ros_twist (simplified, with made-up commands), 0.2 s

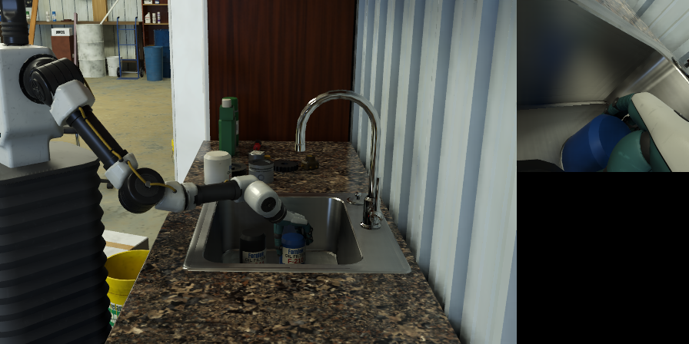R 524 -495 802, 14 0 -99, 99 0 14, 73, tips 15 3 125, 21 90 126, 4 92 125, -13 88 122, -28 88 110. Camera -609 -1542 1485, 66 69 -29, 72 -69 0

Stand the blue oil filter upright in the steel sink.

twist: {linear: {x: -0.002, y: -0.001, z: 0.031}, angular: {x: 0.00, y: 0.00, z: 0.00}}
gripper: {position: 0.083}
thumb: {thumb_x: 0.000, thumb_y: -0.036, thumb_z: -0.003}
index: {index_x: 0.000, index_y: 0.034, index_z: 0.000}
middle: {middle_x: -0.001, middle_y: 0.033, middle_z: 0.000}
ring: {ring_x: -0.001, ring_y: 0.045, ring_z: 0.000}
little: {little_x: 0.001, little_y: 0.034, little_z: -0.013}
